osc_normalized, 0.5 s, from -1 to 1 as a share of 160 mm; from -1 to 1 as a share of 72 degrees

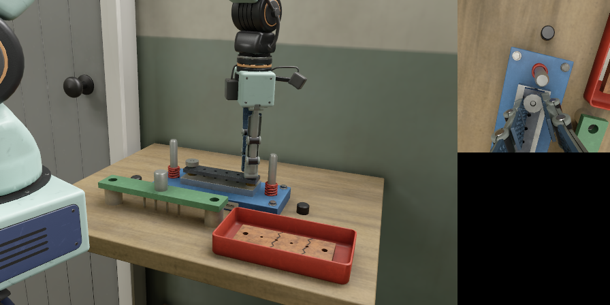R 481 -59 82, 0 0 -100, -69 -73 0, 25. Base. Camera -134 -499 355, 74 59 -31, 63 -77 3

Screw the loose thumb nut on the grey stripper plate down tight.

[0.017, 0.001, -0.001, -0.002, -0.005, -0.826, 1.00, 0.000, 0.000, 0.000]
